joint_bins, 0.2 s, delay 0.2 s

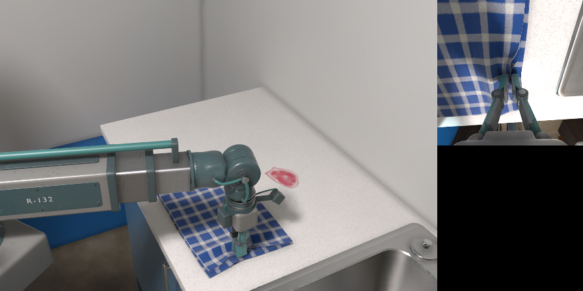R joints 52 89 50 50 -2 -88 -17, 390 -449 931, -2 -4 -100, -57 -82 4, 5. Torso joints 681. Base. Camera -268 -745 1726, 72 38 -58, 47 -88 1

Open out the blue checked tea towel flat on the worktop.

130 131 128 128 135 123 126 15 128 128 128 128
